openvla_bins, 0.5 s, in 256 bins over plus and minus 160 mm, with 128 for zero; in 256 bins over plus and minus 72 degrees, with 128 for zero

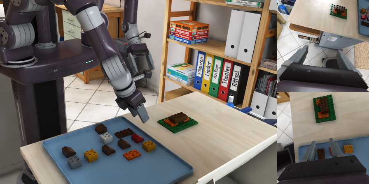R 6 81 955, 35 70 62, 61 33 -72, 45. L 26 -110 1305, 32 94 -15, -79 17 -60, 94. Base. Camera 537, 4 -91 -41

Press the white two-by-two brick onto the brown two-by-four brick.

55 148 96 129 128 126 121 128 128 128 128 128 128 255 128 128 128
